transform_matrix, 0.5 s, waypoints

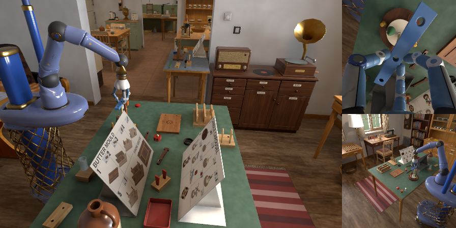R 486 24 220, -7 -1 -100, 100 1 -7, 23, tips 0 -26 146, 12 11 143, -12 11 143. Base. Camera 896 -1120 801, -8 87 -49, 99 10 1
matrix: -0.015 0.998 -0.068 0.486 1.000 0.015 -0.014 0.024 -0.013 -0.068 -0.998 0.220; gripper: 0.023; thumb: 0.000 -0.026 0.146; index: 0.012 0.011 0.143; middle: -0.012 0.011 0.143
base: 0.000 0.000 0.000

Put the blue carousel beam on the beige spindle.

matrix: -0.015 0.999 -0.043 0.485 1.000 0.015 -0.002 0.024 -0.001 -0.043 -0.999 0.198; gripper: 0.009; thumb: 0.000 -0.015 0.142; index: 0.009 0.006 0.141; middle: -0.008 0.004 0.141
